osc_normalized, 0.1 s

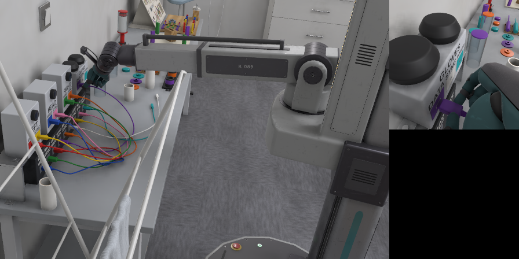R 854 -27 151, 48 26 -84, 26 -95 -15, 0, tips 17 35 104, 19 60 103, 7 33 70, -8 29 64, -17 31 56. Base. Camera 51 1366 874, 22 -85 -48, -95 -30 10

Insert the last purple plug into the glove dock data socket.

[-0.001, -0.002, 0.003, 0.014, -0.002, -0.007, 1.00, 0.000, 0.000, 0.000, -0.001, -0.007, -0.002, 0.000, 0.000, 0.000, 0.000, 0.000, 0.000, 0.000, 0.000, 0.000, 0.000, 0.000, 0.000]
